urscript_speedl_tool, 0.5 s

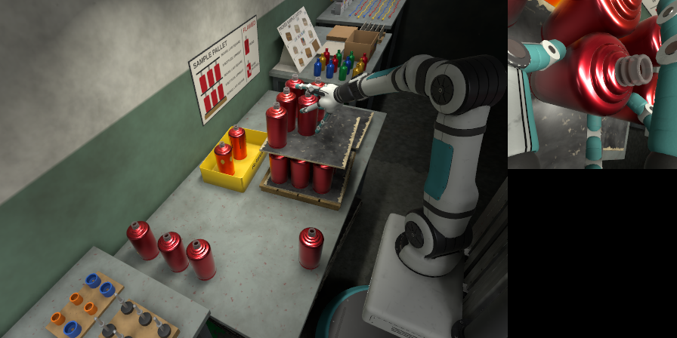R 180 662 1045, -50 61 61, 78 1 62, 79, tips 0 -54 146, 91 -30 145, 29 39 147, -21 33 145, -97 -31 142. Base. Camera 1040, -5 69 73, 100 8 0

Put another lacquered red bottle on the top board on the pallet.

speedl(in_tool([0.013, -0.052, -0.158, 0.14, -0.02, -0.12]), a=5)
rq_move(62)
set_thumb([0.000, -0.033, 0.001])
set_index([0.037, -0.012, -0.024])
set_middle([0.020, 0.032, 0.001])
set_ring([-0.034, 0.041, 0.002])
set_little([-0.028, -0.010, -0.023])
set_base([0.000, 0.000, 0.000])
